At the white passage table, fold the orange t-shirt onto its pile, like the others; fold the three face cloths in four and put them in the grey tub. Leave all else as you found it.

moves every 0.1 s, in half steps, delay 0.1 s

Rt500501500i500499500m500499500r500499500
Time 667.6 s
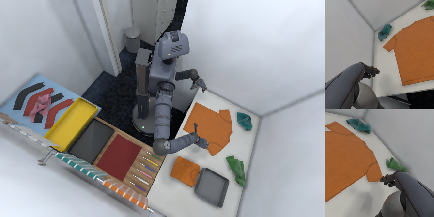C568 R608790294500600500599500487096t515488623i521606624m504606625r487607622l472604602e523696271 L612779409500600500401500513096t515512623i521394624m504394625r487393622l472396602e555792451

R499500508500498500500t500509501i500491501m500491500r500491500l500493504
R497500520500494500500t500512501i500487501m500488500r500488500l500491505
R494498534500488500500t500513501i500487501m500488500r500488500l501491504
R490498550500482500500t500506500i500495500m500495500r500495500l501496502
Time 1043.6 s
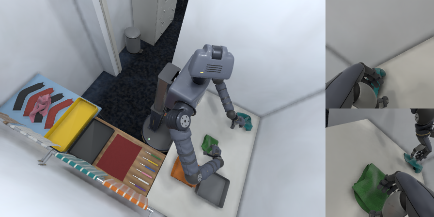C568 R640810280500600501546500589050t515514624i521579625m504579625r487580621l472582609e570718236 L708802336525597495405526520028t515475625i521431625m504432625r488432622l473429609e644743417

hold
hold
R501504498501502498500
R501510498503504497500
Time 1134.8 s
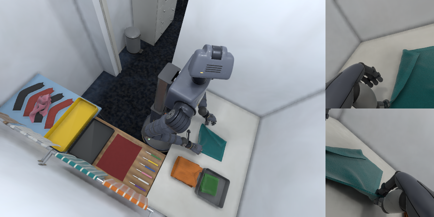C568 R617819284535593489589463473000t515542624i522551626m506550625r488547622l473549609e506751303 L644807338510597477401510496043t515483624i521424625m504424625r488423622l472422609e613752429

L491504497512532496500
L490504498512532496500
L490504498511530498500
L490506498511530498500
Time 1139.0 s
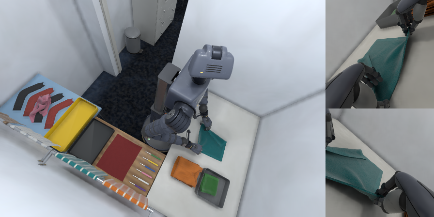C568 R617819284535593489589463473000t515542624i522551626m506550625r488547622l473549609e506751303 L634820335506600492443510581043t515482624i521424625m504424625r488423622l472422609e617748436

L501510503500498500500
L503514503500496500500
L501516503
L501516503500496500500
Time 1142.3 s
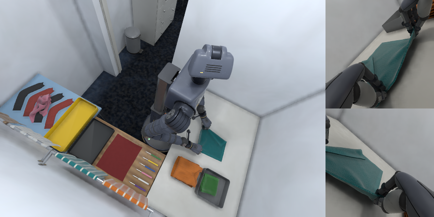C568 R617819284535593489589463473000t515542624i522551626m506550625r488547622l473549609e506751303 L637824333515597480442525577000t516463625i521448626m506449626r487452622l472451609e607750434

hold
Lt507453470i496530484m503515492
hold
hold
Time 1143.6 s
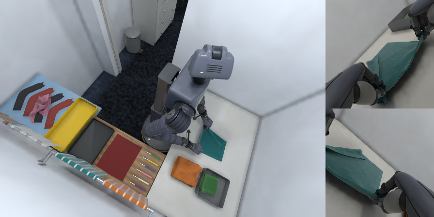C568 R617819284535593489589463473000t515542624i522551626m506550625r488547622l473549609e506751303 L638817333516597482435524572000t515457624i522447626m505457623r487453622l472451609e607750435

L502480501500494500500
L502486501500496500500
hold
hold
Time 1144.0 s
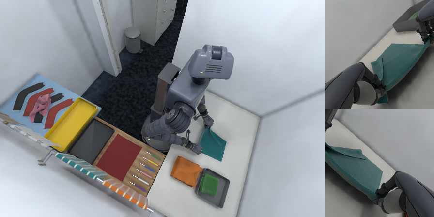C568 R617819284535593489589463473000t515542624i522551626m506550625r488547622l473549609e506751303 L638813333517597482432524569000t515457624i522447626m505458623r487453622l472451609e605749436

hold
hold
R504492500 L505494498501498498500
R508482496 L510486497
R513472494 L515478495500496500500
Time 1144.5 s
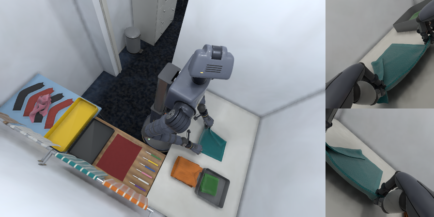C568 R617819284535593489589463473000t515542624i522551626m506550625r488547622l473549609e506751303 L639812333517597483431525568000t515457624i522447626m505458623r487453622l472451609e605750436

R516464491 L519472494500496500500
R519454490 L521464495498496499500
R521448491501500503500 L525458494498494499500e519498501
R520444492 L524454494499494497500e520498499
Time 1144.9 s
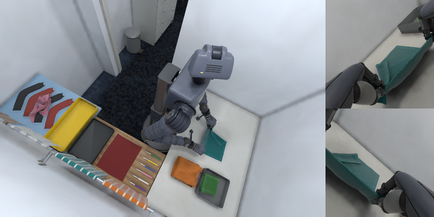C568 R620811283535593489589463473000t515542624i522551626m506550625r488547622l473549609e505751297 L642806332518597482430525566000t515457624i523447626m505458623r487453622l472451609e607749436

R517444494 L521452495499494497500
R515442493501500503500e506496460 L518452498499494497500
R510440495e506496460 L515450499501494498500
R506440496e503496469 L511448500501494498500
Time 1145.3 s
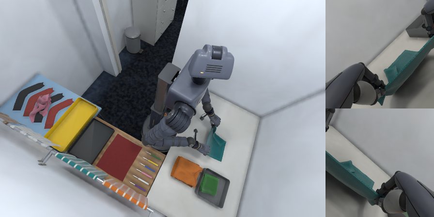C568 R624798281534594490590465472000t515542624i522551626m506550625r488547622l473549609e507750288 L647795331520596482427527563000t515457624i523447626m505458623r487453622l472451609e611749435

R503442499e502496477 L508448501498494499500
R503440499 L506446502497496497500
R500440500498498499500 L506444502498496495500
R500442500 L503444503498496495500
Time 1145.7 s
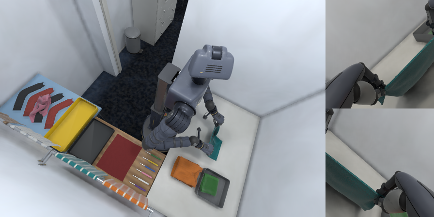C568 R626785281533594490590465472000t515542624i522551626m506550625r488547622l473549609e508749282 L649784331522596482425529559000t515457624i523447626m505458623r487453622l472451609e612749435

R500442500501498498500 L504444501497496497500
R500440500 L504444501497496497500e510500495
R501440498498498499500 L504442501498498495500
R501440498498498499500 L503442503498498495500
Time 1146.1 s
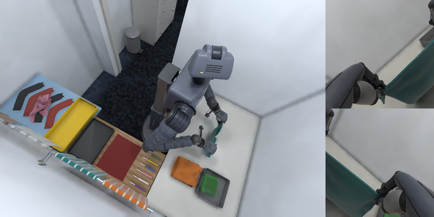C568 R625772281534593491590464474000t515542624i522551626m506550625r488547622l473549609e509748278 L650771331526595480424533556000t515457624i523447626m505458623r487453622l472451609e613749434

R500442500 L501444503497496497500
R501448498499500497500 L499448502497496497500
R501456498 L500454500
R501466498 L502464501499498497500
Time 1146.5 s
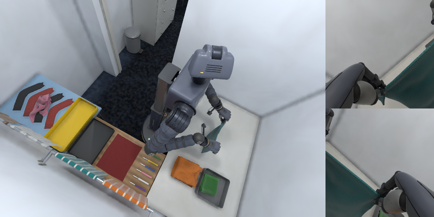C568 R626759281535593490590463475000t515543624i522551626m506550625r488547622l473549609e512749275 L650758331529593479424536554000t515456624i523447626m505458623r487453622l472451609e614751431

R501476498500498500500 L502476501
R501488498 L502488501
hold
hold
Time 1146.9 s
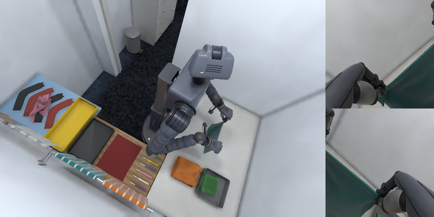C568 R626754281536593491590463476000t515543624i522551626m506550625r488547622l473549609e514749273 L651753331530593478424537553000t515456624i523447626m505458623r487453622l472451609e614751428

hold
hold
hold
hold
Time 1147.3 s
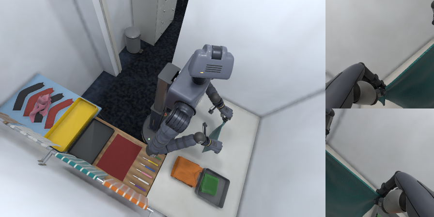C568 R626753282536593491590463476000t515543624i522551626m506550625r488547622l473549609e514749273 L650753331530593478424537553000t515456624i523447626m505458623r487453622l472451609e614752428

hold
hold
hold
hold
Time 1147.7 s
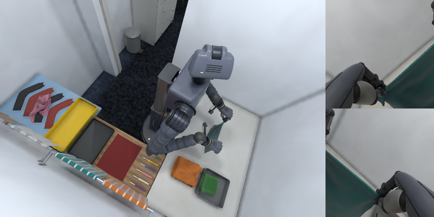C568 R626753281536593491590463476000t515543624i522551626m506550625r488547622l473549609e514749273 L650753331530593478424537553000t515456624i523447626m505458623r487453622l472451609e614752428

hold
hold
hold
hold
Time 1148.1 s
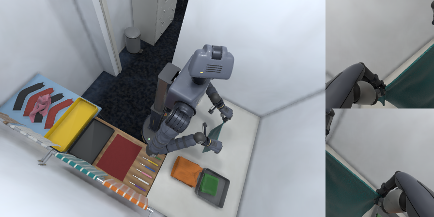C568 R626753281536593491590463476000t515543624i522551626m506550625r488547622l473549609e514749273 L651753331530593478424537553000t515456624i523447626m505458623r487453622l472451609e614752428

hold
hold
hold
hold
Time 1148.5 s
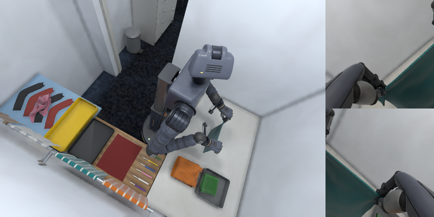C568 R626753281536593491590463476000t515543624i522551626m506550625r488547622l473549609e514749273 L651753331530593478424537553000t515456624i523447626m505458623r487453622l472451609e614752428

hold
hold
hold
hold
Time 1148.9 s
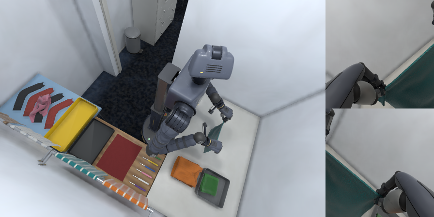C568 R626753281536593491590463476000t515543624i522551626m506550625r488547622l473549609e514749273 L651753331530593478424537553000t515456624i523447626m505458623r487453622l472451609e614752428

hold
hold
hold
hold
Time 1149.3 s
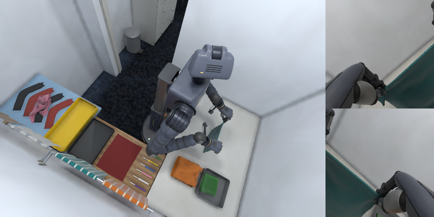C568 R626753281536593491590463476000t515543624i522551626m506550625r488547622l473549609e514749273 L651753331530593478424537553000t515456624i523447626m505458623r487453622l472451609e614752428

hold
hold
hold
hold
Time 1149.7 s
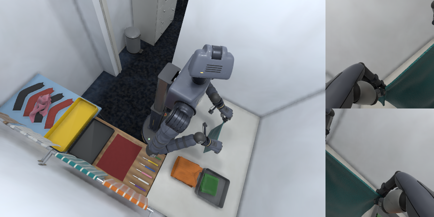C568 R626753281536593491590463476000t515543624i522551626m506550625r488547622l473549609e514749273 L651753331530593478424537553000t515456624i523447626m505458623r487453622l472451609e614752428

hold
hold
hold
hold
hold
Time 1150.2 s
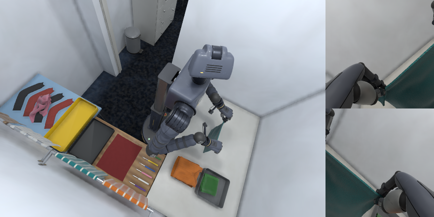C568 R626753281536593491590463476000t515543624i522551626m506550625r488547622l473549609e514749273 L651753331530593478424537553000t515456624i523447626m505458623r487453622l472451609e614752428

hold
hold
hold
hold
R502502505 L504502508
